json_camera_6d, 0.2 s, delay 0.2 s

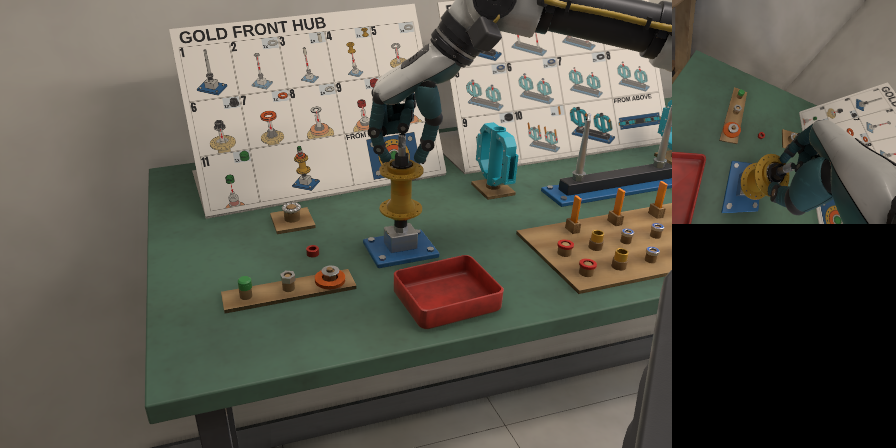R 87 -92 790, 4 87 49, -99 -4 15, 16, tips 15 25 124, 15 69 125, 7 44 69, -10 40 63, -22 40 56. Base. Camera 458, -4 -87 -50
{"arm": {"position": [0.087, -0.092, 0.790], "rotation": [-0.149, 0.493, -0.857, -0.988, -0.037, 0.151], "gripper": 0.016, "thumb": [0.015, 0.025, 0.124], "index": [0.015, 0.069, 0.125], "middle": [0.007, 0.044, 0.069], "ring": [-0.010, 0.040, 0.063], "little": [-0.022, 0.040, 0.056]}, "base": [0.000, 0.000, 0.000]}

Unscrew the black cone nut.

{"arm": {"position": [0.087, -0.092, 0.789], "rotation": [-0.774, 0.340, -0.535, -0.633, -0.366, 0.682], "gripper": 0.016, "thumb": [0.015, 0.025, 0.124], "index": [0.015, 0.068, 0.125], "middle": [0.007, 0.043, 0.071], "ring": [-0.010, 0.041, 0.065], "little": [-0.022, 0.040, 0.059]}, "base": [0.000, 0.000, 0.000]}
